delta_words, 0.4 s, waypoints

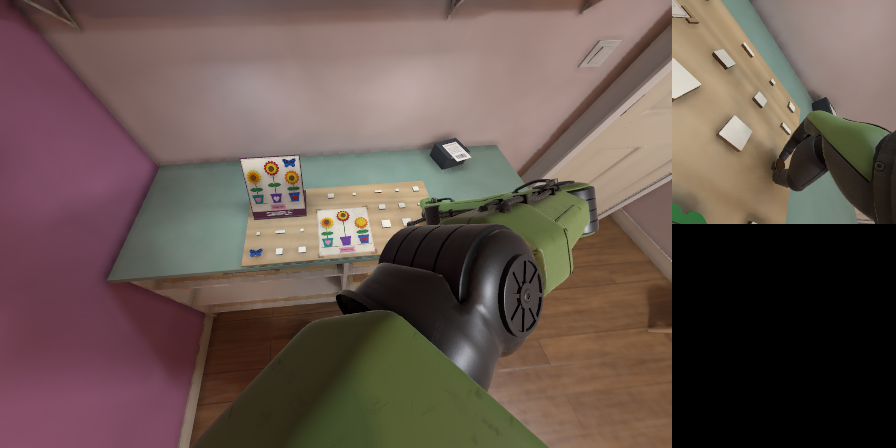R 359 725 489, 37 93 3, 1 -3 100, 7, tips 15 31 124, 16 62 126, 7 45 65, -10 42 57. Base. Head -46 57. Camera 756, 0 84 54, 100 0 0

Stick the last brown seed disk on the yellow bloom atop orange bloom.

R right 1 up 16 ccw 1 tipright 2 close 7t501506498i501494499m500500500r500500501 B500500500
